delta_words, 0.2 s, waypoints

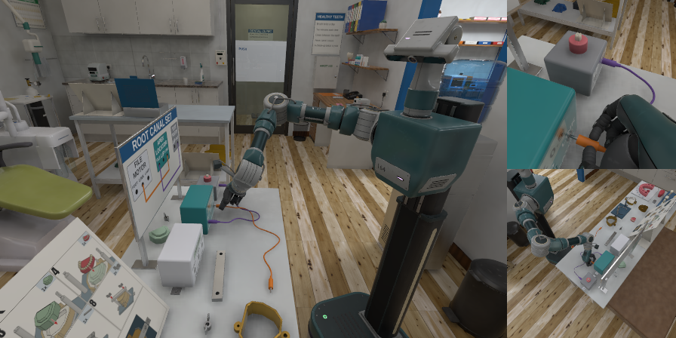R -112 549 799, -46 87 -18, 1 21 98, 1, tips 19 34 106, 19 56 107, 7 45 63, -10 43 56, -22 42 51. Base. Camera 1424, 1 43 90, 100 -2 0

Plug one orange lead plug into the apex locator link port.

R left 1 down 1 close 1t500511495i501490495m500500500r500499500l501499501 B500500500
